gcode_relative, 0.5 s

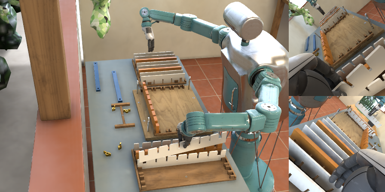R 481 -541 894, 0 0 -100, 0 100 0, 19, tips 15 30 124, 23 63 125, 6 64 126. L 519 419 945, 0 0 -100, -13 99 0, 0, tips 15 -40 124, 24 -55 125, 7 -54 126. Base. Camera 886 1473 1933, -15 -81 -56, -99 17 2

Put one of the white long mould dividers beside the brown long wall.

T2 G91 G1 X11.2 Y-97.5 Z13.1 A0.0 B0.2 C20.2 S0.0
